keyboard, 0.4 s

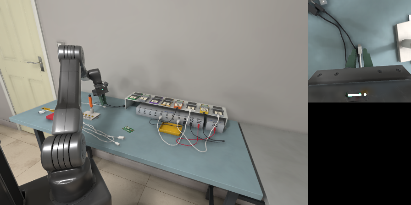R -357 473 1028, 24 96 -13, -46 0 -89, 17. Base. Camera 505, 2 40 92, 100 -5 0

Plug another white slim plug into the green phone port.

> a1 f11 s4 i1 j1
